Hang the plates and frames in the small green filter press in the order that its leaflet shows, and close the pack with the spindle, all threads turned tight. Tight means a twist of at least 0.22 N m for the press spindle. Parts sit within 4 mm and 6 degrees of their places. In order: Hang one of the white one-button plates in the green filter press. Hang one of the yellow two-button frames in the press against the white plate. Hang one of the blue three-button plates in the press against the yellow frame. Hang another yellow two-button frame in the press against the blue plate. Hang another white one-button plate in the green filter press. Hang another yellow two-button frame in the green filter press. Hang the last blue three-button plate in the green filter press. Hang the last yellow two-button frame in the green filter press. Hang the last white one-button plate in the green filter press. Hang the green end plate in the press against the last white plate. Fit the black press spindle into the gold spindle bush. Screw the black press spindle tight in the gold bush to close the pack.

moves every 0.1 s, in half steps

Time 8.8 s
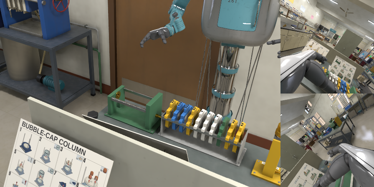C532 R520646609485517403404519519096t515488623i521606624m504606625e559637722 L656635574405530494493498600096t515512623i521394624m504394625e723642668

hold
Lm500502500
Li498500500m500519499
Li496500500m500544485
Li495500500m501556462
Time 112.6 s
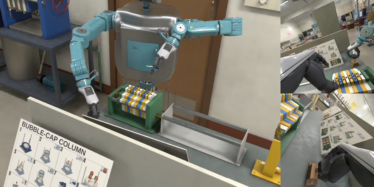C532 R450710544500600500550500413043t515516624i521573625m504575625e424652634 L521666575459591493522517596042t515492624i515415626m506457574e618626618

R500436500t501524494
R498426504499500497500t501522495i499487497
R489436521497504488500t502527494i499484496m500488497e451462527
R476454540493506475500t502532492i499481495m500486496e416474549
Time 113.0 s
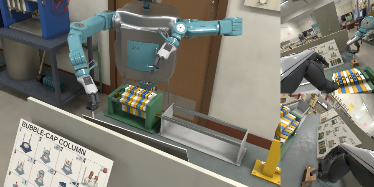C532 R450696546503600499549497413042t516517624i522573626m504575626e419645636 L521666575459591493522517596042t515492624i515415626m506457574e618626618

R469478552491508466500t503536489i499478493m500485495
R470494555490510463500m501485495
R472502555492510464500t503535490
R471500557492510464500i498479494
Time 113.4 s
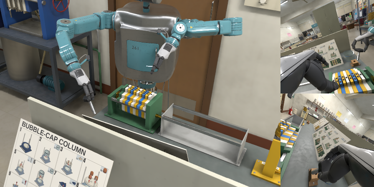C532 R444693557528596491540480411041t516517624i522572625m504575626e400647650 L521666575459591493522517596042t515492624i515415626m506457574e618626618

R469504556492508464500
R469506556490508463500t503533491i498481495m501486496
R472506555490510463500t502532491i499482495m501487496
R474506554492510464500t502531492
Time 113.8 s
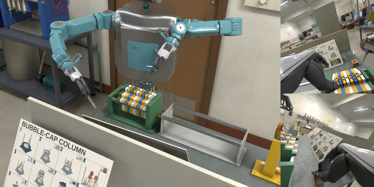C532 R439694568551584481526464410042t515517624i521572625m504575626e388657667 L521666575459591493522517596042t515492624i515415626m506457574e618626618

R479508554492508464500t502530492i499483495
R483512554490508463500
R488516554490510463500m500488496
R495518552492510464500i499483496
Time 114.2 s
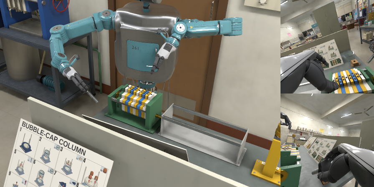C532 R436696579570566471508453412042t515516624i521572625m504575625e383669683 L521665575459591493522517596042t515492624i515415626m506457574e618626618

R501522553491508466500e512582568
R507526551489508465500e527596568
R509530550490508463500e541602568
R516532548490510463500e557604566
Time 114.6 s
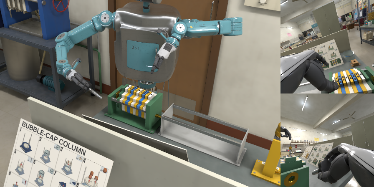C532 R437700590582544463490447416042t515516624i521572625m503575625e388687697 L521665575459591493522517596042t515492624i515415626m506457574e618626618

R523538549490510463500e575606565
R527540549490510463500e591602561
R530540548490508463500t502529493i499484496e608598557
R530540546491508466500e618586551
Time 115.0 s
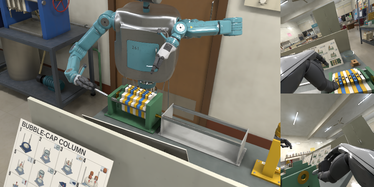C532 R442706599587521455472447420042t515516624i521572625m503575625e406709711 L521665575459591493522517596042t515492624i515415626m506457574e618626618

R529536539492508468500e611564541
R523528532493506475500e592544529
R514516517496504485500e553522514
R505506504e518508503
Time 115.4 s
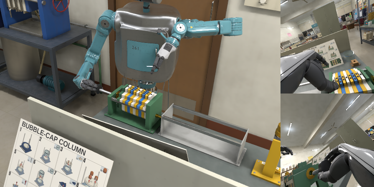C532 R447712606586500449456450425042t515516624i521572625m503575625e425719718 L521666575459591493522517596042t515492624i515415626m506457574e618626618

hold
hold
R507494499500498500500t502530492
R512490497e508504497
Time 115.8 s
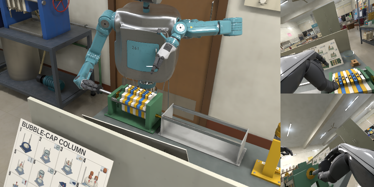C532 R448712606586500450456450425042t515516624i521572625m503575625e425719718 L521665575459591493522517596042t515492624i515415626m506457574e618626618

R518492493e516506494
R522496490t502531492i499483495m501487496e517508490
R529498484e517510486
R534500476
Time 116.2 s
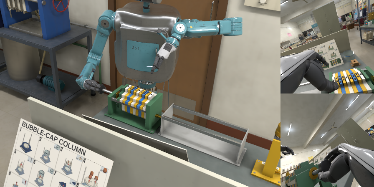C532 R452711604586500450456450425042t515517624i521572625m503575625e428721716 L521666575460591493522517596042t515492624i515415626m506457574e618626618

R540500474
R540500474t503532491i500482495
R530498480
R518500488505500498500
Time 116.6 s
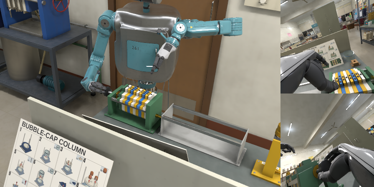C532 R460711599586500450456450425042t515517624i521572625m503575625e432723711 L521665575459591493522517596042t515492624i515415626m506457574e618626618

R507498494526500485500
R502498496550500469500
R502498494570498458500
R503496493580498451500
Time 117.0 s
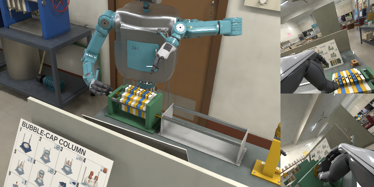C532 R461711598587500451451485414041t514516624i522571625m504575625e415715712 L521665576459591493522517596042t515492624i515415626m506457574e618626618

R502500496570502458500
R501502498551502472500t506534491m501486496
R503502499537500479500i499482495
R504502500534498482500t506534490
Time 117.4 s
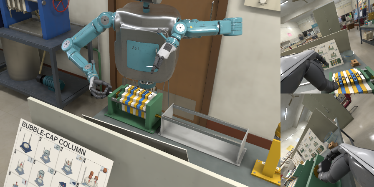C532 R460711597586500450452532418041t514517624i522571625m504575625e393695701 L521665575460591493522517596042t515492624i515415626m506457574e618626618

R504500500534498482500
R504500500532498481500
R504500500532500481500
R504500500535500480500
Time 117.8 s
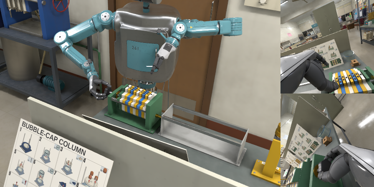C532 R460711597586500450458556428041t515517624i522572625m504575625e385679691 L521666575460591493522517596042t515492624i515415626m506457574e618626618

R504500500535498480500
R503500499532498481500t504532491
R503500499532498481500
R503500499534500482500
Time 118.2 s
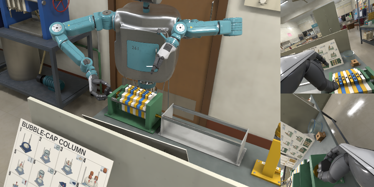C532 R460712597586499450468577444041t516517624i522572625m504575625e382662680 L521666575460591493522517596042t515492624i515415626m506457574e618626618

R504500500540500478500
R504502500561498463500
R503504499584498451500
R504504500598498444500
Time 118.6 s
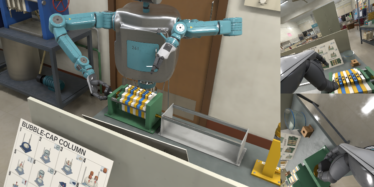C532 R460713596586499450491598483041t516517624i522572625m504575625e385646671 L521666575460591493522517596042t515492624i515415626m506457574e618626618

R504504502601500441500
R506502502601500441500
R506502502599498442500t502531492i498481495
R506500502586498448500
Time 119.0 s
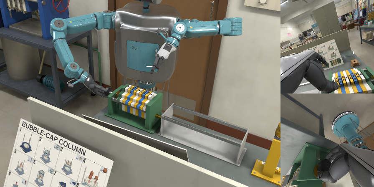C532 R460714597586501450531579553041t517517624i522572625m504575625e388655665 L521666575460591493522517596042t515492624i515415626m506457574e618626618

R503500503568500458500
R504498502539500475500
R502498501515500491500
hold
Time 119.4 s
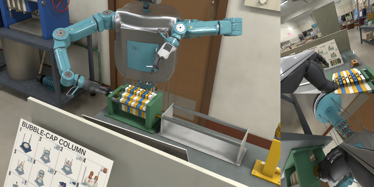C532 R461714597587500450543550575042t517517624i521573625m504575625e391666664 L521665575460591493522517596042t515492624i515415626m506457574e618626618

hold
Rt501524495i499485497m501489497e500508504
R502498501497500501500t500508499i500495499m500496499
Rt500499500i500501500m500501500
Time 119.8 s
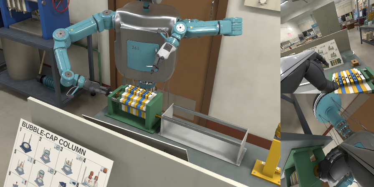C532 R461714597586500450543550575042t517516624i521573626m504575625e391667665 L521665575459591493522517596042t515492624i515415626m506457574e618626618

Rt500499500i500501500e500510504
Rt499499500i500502500m500502500
R500498500494500504500t499498500i500502500m500502500e497510507
R502496501474500515500t499495500i499506500m500506500e488508523
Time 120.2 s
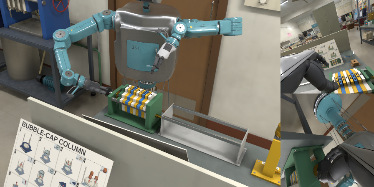C532 R461714597587500450542553574047t518514624i522576626m504577625e391669666 L521666575459591493522517596042t515492624i515415626m506457574e618626618

R500496500450500531500t498492500i499510500m500509500
R497496501424500546500t498495500m500506500
R498498499409500555500t498498500i500504500
R500498500415500551500t499501500
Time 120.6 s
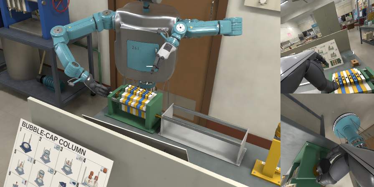C532 R461713597587501450520591536062t516508624i521585626m504585625e385666674 L521665575459591493522517596042t515492624i515415626m506457574e618626618

R498496499425500544500
R498500499432500541500
R498498499445500533500
R500498500457500525500
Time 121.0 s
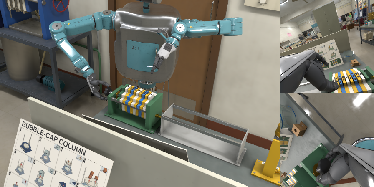C532 R461713597587500450492599487060t515509624i521585626m504585625e383661679 L521666575459591493522517596042t515492624i515415626m506457574e618626618

R502500501463500521500e498524521
R502500501463500521500
R498500499465500522500e503562538
R496498498459500524500
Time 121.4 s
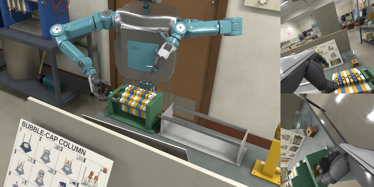C532 R461712597587500451477589461060t515509624i521585626m504585625e383669685 L521666575459591493522517596042t515492624i515415626m506457574e618626618

R498500499451502529500
R500498500442502534500
R498498499437500536500
R500498500429500539500
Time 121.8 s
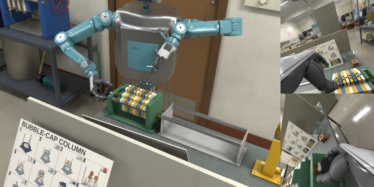C532 R461712597587501450462564434060t515509624i521585626m504585625e387685694 L521665575459591493522517596042t515492624i515415626m506457574e618626618

R502498501423500543500
R502498501419502546500
R500502500419502548500
R497508501420502549500e673618548
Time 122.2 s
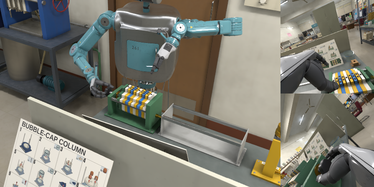C532 R462711597587500451451505413060t515509624i521585626m504585625e409711710 L521665575459591493522517596042t515492624i515415626m506457574e618626618

R498510504424502546500e655582510
R499500502427502538500e620552480
R502500501452502525500
hold
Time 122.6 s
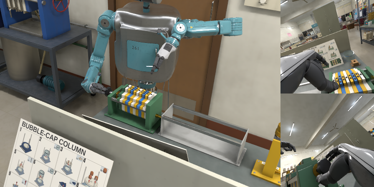C532 R461712598586500450458444428060t515509624i521585626m504585625e433723709 L521666575459591493522517596042t515492624i515415626m506457574e618626618

R502500501495500502500
R500500500
hold
hold
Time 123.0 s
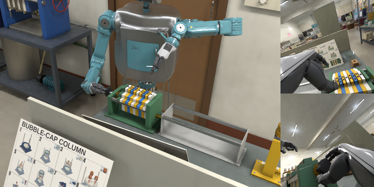C532 R461712598586500450459442429060t515509624i521585626m504585625e434723708 L521665575459591493522517596042t515492624i515415626m506457574e618626618

hold
Rt500504500i500496500m500495500
R500500500503500499500t500510500i500491500m500490500
Rt500512500i500489500m500488500
Rt500511500i500489500m500489500
Rt500503499i500500499m500501499
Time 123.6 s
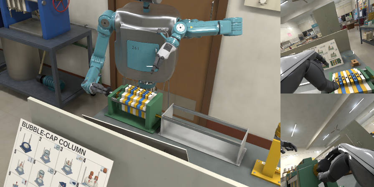C532 R461712598586500450459443429046t515515625i521576626m504576626e434723709 L521665575459591493522517596042t515492624i515415626m506457574e618626618

R501500498506500496500t500511498i500496498m501499498
R501500498527500483500t501519497i500492498m501497498
R499498497550500469500t501518497i500490499m500495499
R500496496571498456500t502521497i499488499m500492499
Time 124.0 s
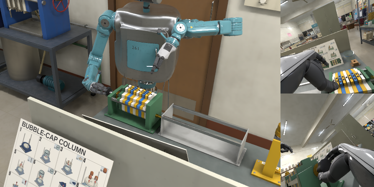C532 R461712598587500450455457422045t515516624i521576625m504577625e426720712 L521665575459591493522517596042t515492624i515415626m506457574e618626618

R501494494585498449500t503521496i499488498
R502498496590500447500
R501500498589500449500t506522496e372374428
R501502498584500451500
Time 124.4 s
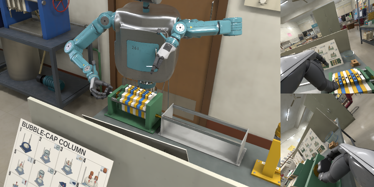C532 R461712597587499450453535419044t513516624i521575625m504576625e395698702 L521665575460591493522517596042t515492624i515415626m506457574e618626618

R500502500576500459500
R500502500569498462500
R501500498564498462500
R501500498561500465500e479426452
